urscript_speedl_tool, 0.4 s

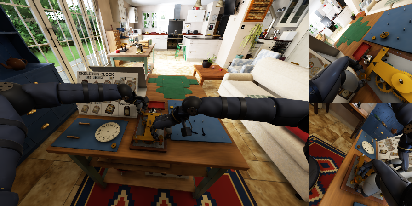R 31 426 299, 0 100 0, -98 1 21, 28, tips 15 25 124, 24 68 125, 6 68 125, -10 41 65, -22 39 59. L -78 426 481, 0 100 0, -42 0 -91, 16, tips 15 -31 123, 24 -62 125, 6 -62 125, -10 -40 57, -22 -41 52. Base. Camera 509, 0 60 80, 100 0 0

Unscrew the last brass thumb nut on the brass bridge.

speedl(in_tool([0.001, 0.000, 0.001, -0.01, 0.00, 1.32]), a=5) # right
rq_move(180) # right
set_thumb([0.000, 0.000, 0.000]) # right
set_index([0.000, 0.000, 0.000]) # right
set_middle([0.000, 0.003, 0.000]) # right
set_ring([0.000, -0.003, 0.003]) # right
set_little([0.000, 0.000, 0.000]) # right
speedl(in_tool([0.001, 0.000, 0.000, 0.00, 0.00, -1.35]), a=5) # left
rq_move(251) # left
set_thumb([0.001, 0.008, 0.003]) # left
set_index([0.000, -0.001, 0.001]) # left
set_middle([0.000, -0.005, 0.002]) # left
set_ring([-0.001, -0.003, -0.003]) # left
set_little([0.000, 0.000, 0.000]) # left
set_base([0.000, 0.000, 0.000])
